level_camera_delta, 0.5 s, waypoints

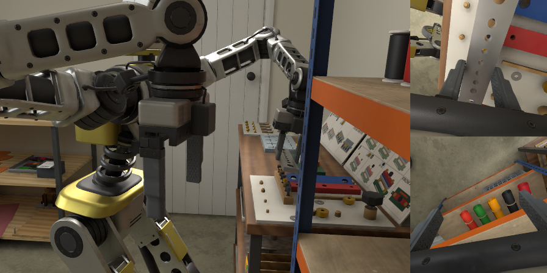R -32 178 432, 0 100 0, 33 0 94, 110. L 226 282 916, -16 99 1, 98 16 -7, 38. Base. Camera 399, 0 24 97, 100 -2 0

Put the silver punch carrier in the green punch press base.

R500500500 L578462667500500488462 B500500500
